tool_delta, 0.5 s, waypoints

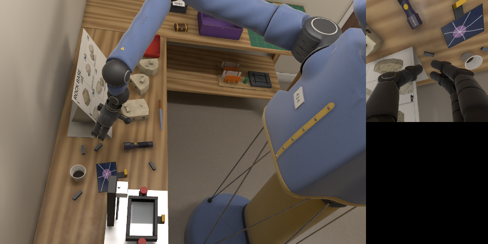R -120 1158 777, -22 97 5, -33 -3 -94, 17, tips 0 -21 176, 15 18 177, -15 18 177. Base. Camera 1290, 15 79 59, 98 -18 0

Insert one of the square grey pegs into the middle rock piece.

R459559563511523568503t500499501i500503501m500503501 B500500500
